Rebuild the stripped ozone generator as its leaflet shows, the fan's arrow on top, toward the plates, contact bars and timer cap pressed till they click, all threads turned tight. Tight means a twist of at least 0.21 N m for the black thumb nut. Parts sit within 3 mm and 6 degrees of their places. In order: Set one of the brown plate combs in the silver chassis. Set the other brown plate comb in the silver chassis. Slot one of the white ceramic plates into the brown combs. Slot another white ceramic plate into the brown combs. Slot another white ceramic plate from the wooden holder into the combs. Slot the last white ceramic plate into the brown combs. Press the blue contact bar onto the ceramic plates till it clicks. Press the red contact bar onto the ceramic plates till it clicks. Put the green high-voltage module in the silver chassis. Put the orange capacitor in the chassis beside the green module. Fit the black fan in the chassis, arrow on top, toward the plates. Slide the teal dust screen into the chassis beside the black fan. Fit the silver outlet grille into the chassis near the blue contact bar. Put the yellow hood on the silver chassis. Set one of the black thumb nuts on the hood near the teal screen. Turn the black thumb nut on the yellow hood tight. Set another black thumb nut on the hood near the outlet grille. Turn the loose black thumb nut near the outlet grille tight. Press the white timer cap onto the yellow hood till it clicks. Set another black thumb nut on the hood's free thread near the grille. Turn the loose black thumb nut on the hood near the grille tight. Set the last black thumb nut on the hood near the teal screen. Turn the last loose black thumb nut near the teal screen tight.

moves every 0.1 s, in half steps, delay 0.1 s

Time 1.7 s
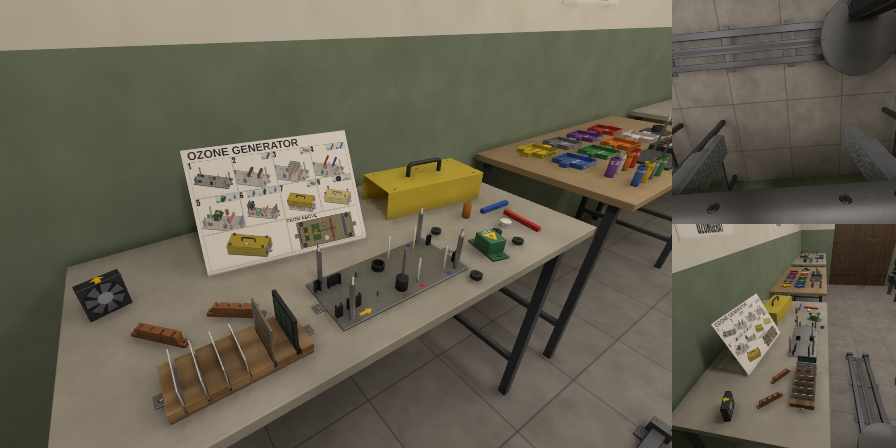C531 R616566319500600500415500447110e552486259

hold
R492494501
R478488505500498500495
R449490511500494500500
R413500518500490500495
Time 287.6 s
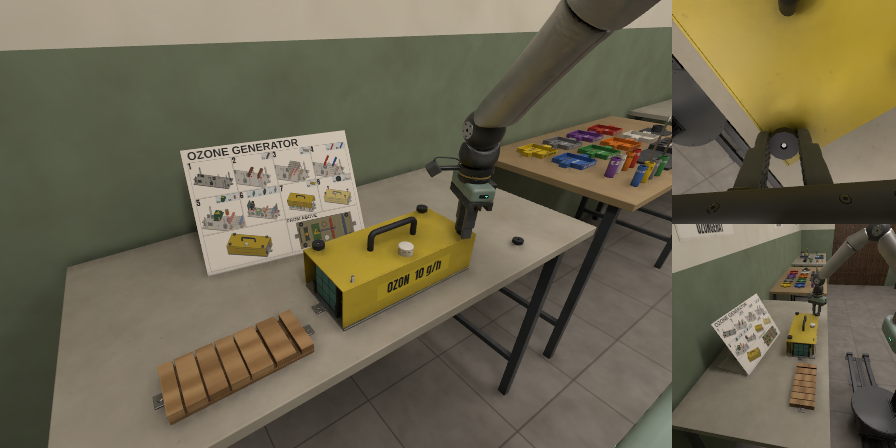C531 R571605411500600500506500600025e588483349

R500502500500562500500
R500500500500520500500
hold
hold
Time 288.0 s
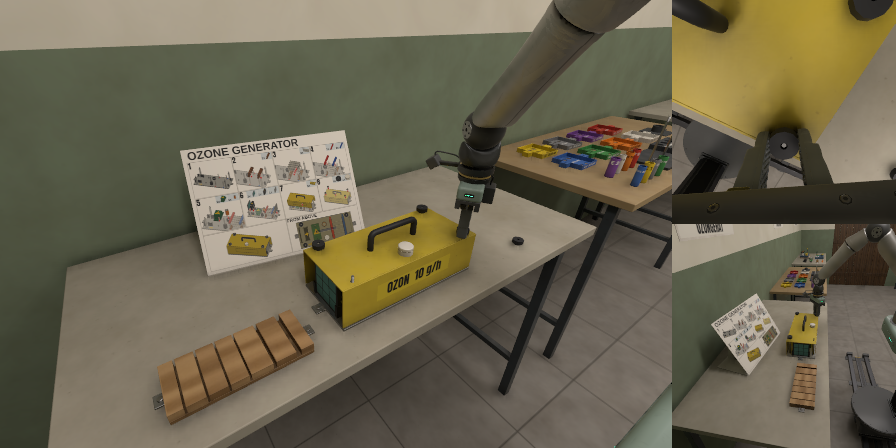C531 R571605411500600500543500590025e583483347

hold
R500500500500500500513
hold
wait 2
R500500500500492500500
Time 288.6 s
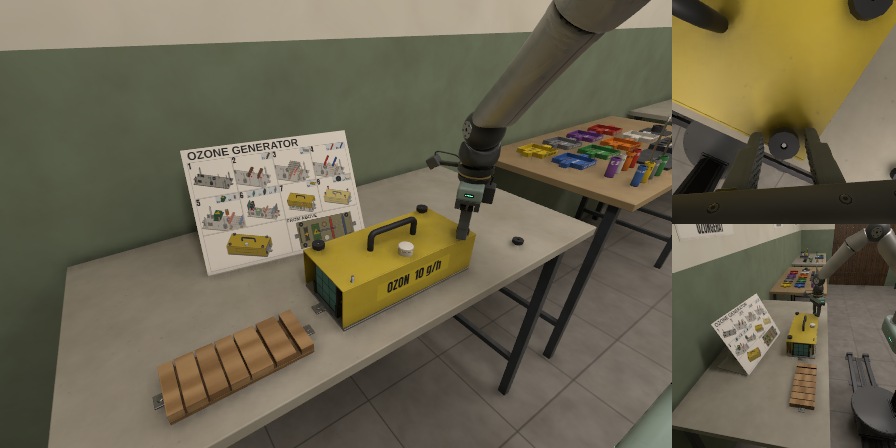C531 R571605411500600500543500590038e583483347

R500500500500452500500
R500500500500412500500
R500500500500394500500e540498514
R500500500500390500500
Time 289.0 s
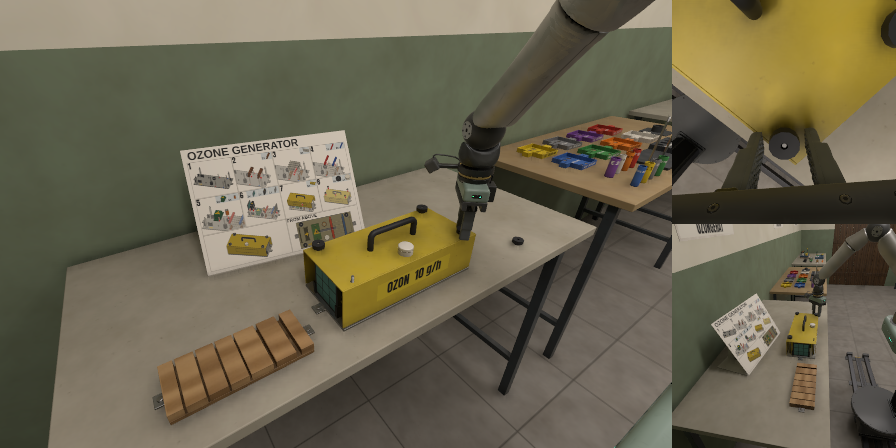C531 R571605411500600500509500600038e586483348

R500500500500390500500
R500500500500390500500
R500502500500390500500
R500502500500392500500
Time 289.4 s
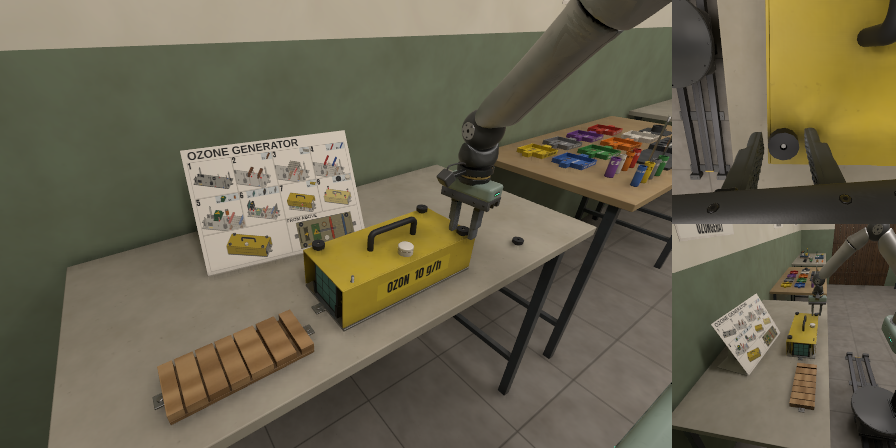C531 R570605411500600500431500572038e594483351

R500500500500390500500
R500500500500390500500e541506516
R500500500500390500500
R500500500498390501500
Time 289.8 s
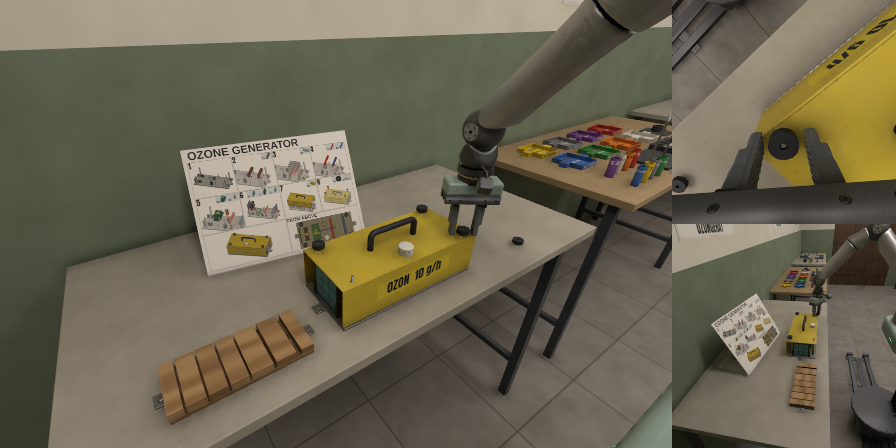C531 R570605411500600500400500496038e602483354

R500500500498392501500
R500500500500392500500
R500500500500390500500
R500500500500390500500
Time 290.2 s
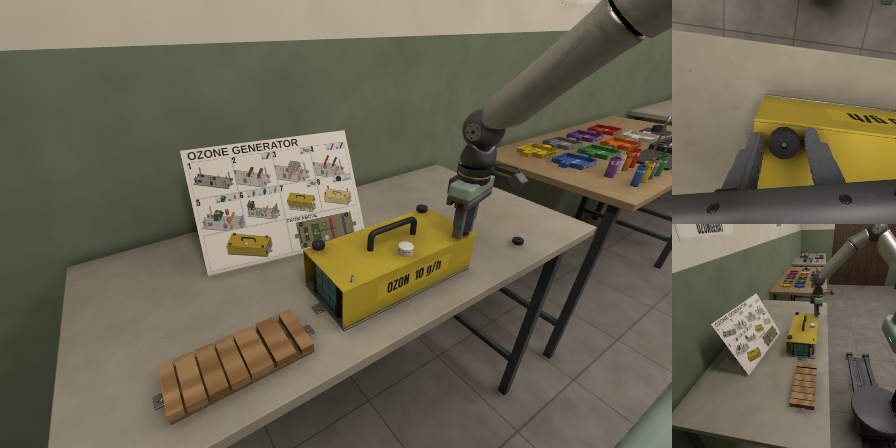C531 R571605412500600500436500423038e610486357

R500500500500390500500e543518515
R499500498500390500500
R502502499500390500500
R500502500500390500500
